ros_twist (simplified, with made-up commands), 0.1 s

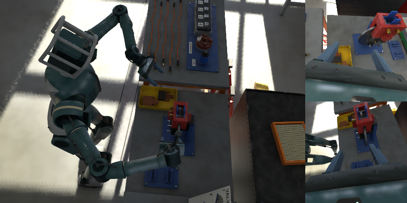R 517 -316 376, 8 72 -69, 99 -10 0, 70. L 475 102 316, 70 -29 -65, -39 -92 0, 89. Base. Camera 346 -984 1742, 5 54 -84, 100 -2 5

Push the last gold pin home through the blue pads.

finished: true
